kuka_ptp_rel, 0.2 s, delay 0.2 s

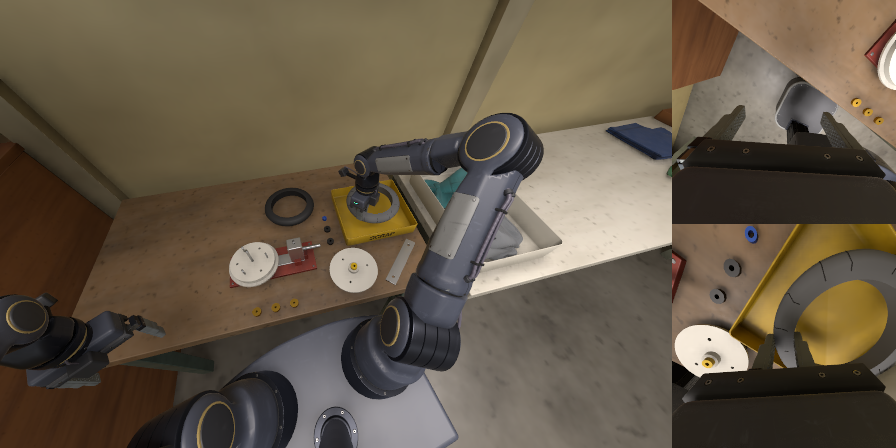R joints 29 33 25 98 -41 56 -18, 469 -305 891, 0 0 -100, 57 -82 -1, 26. L joints 0 -15 -17 129 -27 62 16, 252 337 992, 0 0 -100, 36 -93 0, 110. Torso joints 503. Base. Camera 40 -28 1508, 55 -23 -80, -38 -92 0

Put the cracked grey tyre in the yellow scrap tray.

R: PTP_REL {A1 -0.12, A2 2.04, A3 -1.33, A4 0.40, A5 -1.58, A6 -2.42, A7 1.04}
R: GRIP(0.0)
